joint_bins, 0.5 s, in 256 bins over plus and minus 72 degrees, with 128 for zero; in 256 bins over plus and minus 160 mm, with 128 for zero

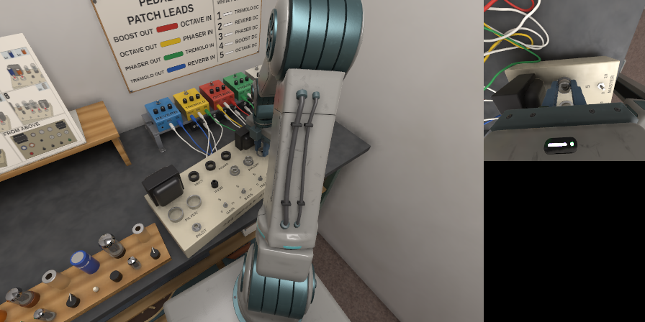R joints 39 23 10 117 -6 43 53, 427 -219 82, -3 1 -100, -98 -21 3, 25. Torso joints 518. Base. Head -30 50. Camera -15 112 666, 56 -32 -76, -50 -87 0

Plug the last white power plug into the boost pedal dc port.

126 134 130 117 127 133 123 0 128 128 128 128 128 128
